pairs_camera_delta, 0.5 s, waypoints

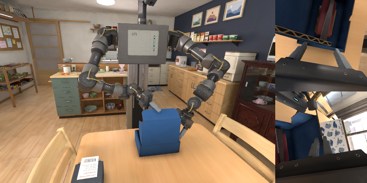R 111 108 754, 63 57 -54, 9 -74 -67, 13. L 232 249 842, -45 87 20, -17 -31 94, 84. Base. Camera 1290, 2 -95 -31

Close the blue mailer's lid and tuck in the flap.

R: position x=+5 y=-10 z=-16 rotation rx=+18.7 ry=-0.6 rz=+3.1 grip=+37 | L: position x=+1 y=+12 z=+5 rotation rx=+0.2 ry=+0.3 rz=-1.1 grip=+1 | base forward=+0 left=+0 turn_left=+0.0
